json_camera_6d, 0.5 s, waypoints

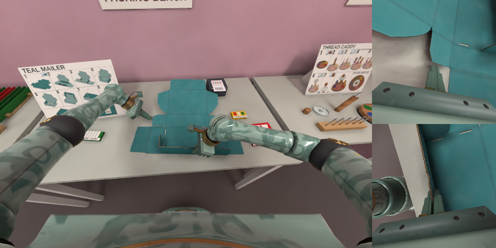R 40 122 571, -40 53 74, 3 -81 59, 3. L -214 -36 715, 58 50 64, -2 80 -60, 0. Base. Head 0 53. Camera 1375, 0 -60 -80
{"right": {"position": [0.040, 0.122, 0.571], "rotation": [-0.915, -0.257, -0.312, 0.026, -0.807, 0.590], "gripper": 0.003}, "left": {"position": [-0.214, -0.036, 0.715], "rotation": [0.815, -0.335, -0.473, -0.024, 0.796, -0.605], "gripper": 0.000}, "base": [0.000, 0.000, 0.000], "head": [-0.002, 0.926]}

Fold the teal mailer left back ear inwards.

{"right": {"position": [0.040, 0.123, 0.571], "rotation": [-0.914, -0.259, -0.312, 0.025, -0.804, 0.594], "gripper": 0.000}, "left": {"position": [-0.203, -0.034, 0.721], "rotation": [0.821, -0.330, -0.466, -0.022, 0.797, -0.603], "gripper": 0.000}, "base": [0.000, 0.000, 0.000], "head": [-0.003, 0.926]}
